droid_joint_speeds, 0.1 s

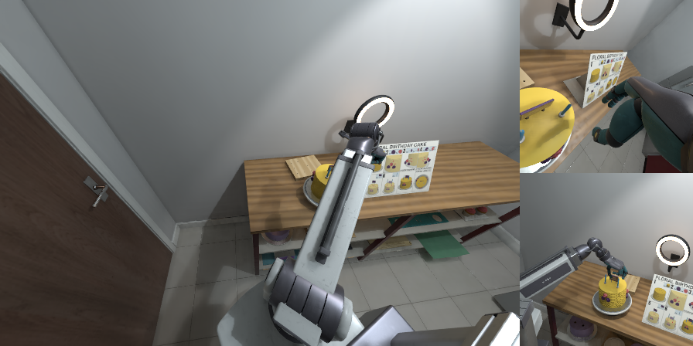R joints 58 111 14 -22 -78 29, 299 -513 1156, -4 -5 -100, 0 -100 5, 50, tips 15 15 122, 24 80 123, 6 80 123, -9 31 78, -19 33 70. Torso joints 673. Base. Camera 24 131 1655, 62 -33 -71, -47 -88 0

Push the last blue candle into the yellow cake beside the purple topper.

done
